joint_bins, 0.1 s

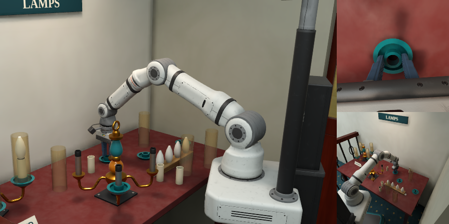R joints 27 64 68 0 48 93, 661 -307 26, 0 0 -100, 87 -50 0, 35. Torso joints 517. Camera 92 1384 809, 16 -94 -30, -98 -18 4

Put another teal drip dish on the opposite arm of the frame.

128 122 132 128 130 128 72 128
